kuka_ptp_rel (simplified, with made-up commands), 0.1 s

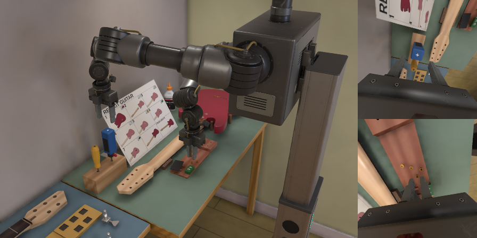R joints 64 0 -113 89 -66 -25 95, 365 -18 54, 0 0 -100, -100 10 0, 16. L joints 98 15 -119 67 -68 17 52, 635 210 286, 0 0 -100, -100 2 0, 60. Torso joints 940. Base. Camera -228 1084 951, 45 -75 -49, -86 -51 -1

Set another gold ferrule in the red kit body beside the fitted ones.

R: PTP_REL {A1 -0.26, A2 -0.03, A3 -0.14, A4 -0.47, A5 0.34, A6 -0.06, A7 -0.44}
